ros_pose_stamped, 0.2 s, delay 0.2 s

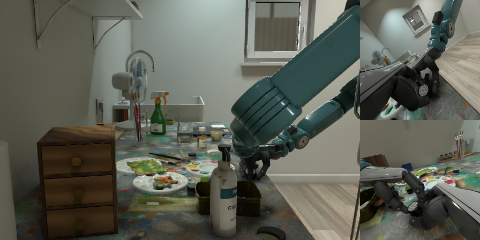R 443 82 773, -24 78 -58, 96 30 -1, 19, tips 16 23 124, 15 71 125, 6 44 74. L 443 94 789, 10 -33 -94, -69 65 -31, 27, tips 14 -24 124, 24 -68 125, 6 -65 125. Camera -105 931 1122, 71 -69 -17, -70 -72 0
right_pose: {position: {x: 0.4434, y: 0.0819, z: 0.7730}, orientation: {x: -0.529, y: -0.715, z: -0.269, w: 0.369}}
right_gripper: {position: 0.0191}
right_thumb: {thumb_x: 0.0156, thumb_y: 0.0231, thumb_z: 0.1242}
right_index: {index_x: 0.0154, index_y: 0.0709, index_z: 0.1253}
right_middle: {middle_x: 0.0062, middle_y: 0.0436, middle_z: 0.0745}
left_pose: {position: {x: 0.4433, y: 0.0943, z: 0.7887}, orientation: {x: 0.378, y: -0.909, z: 0.177, w: 0.017}}
left_gripper: {position: 0.0272}
left_thumb: {thumb_x: 0.0140, thumb_y: -0.0243, thumb_z: 0.1239}
left_index: {index_x: 0.0235, index_y: -0.0684, index_z: 0.1255}
left_middle: {middle_x: 0.0056, middle_y: -0.0646, middle_z: 0.1246}

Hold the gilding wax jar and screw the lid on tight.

right_pose: {position: {x: 0.4433, y: 0.0821, z: 0.7730}, orientation: {x: -0.529, y: -0.715, z: -0.269, w: 0.370}}
right_gripper: {position: 0.0029}
right_thumb: {thumb_x: 0.0156, thumb_y: 0.0265, thumb_z: 0.1242}
right_index: {index_x: 0.0162, index_y: 0.0659, index_z: 0.1246}
right_middle: {middle_x: 0.0062, middle_y: 0.0436, middle_z: 0.0725}
left_pose: {position: {x: 0.4435, y: 0.0943, z: 0.7889}, orientation: {x: 0.378, y: -0.909, z: 0.177, w: 0.017}}
left_gripper: {position: 0.0124}
left_thumb: {thumb_x: 0.0189, thumb_y: -0.0641, thumb_z: 0.1070}
left_index: {index_x: 0.0204, index_y: -0.0421, index_z: 0.1155}
left_middle: {middle_x: 0.0058, middle_y: -0.0497, middle_z: 0.1177}
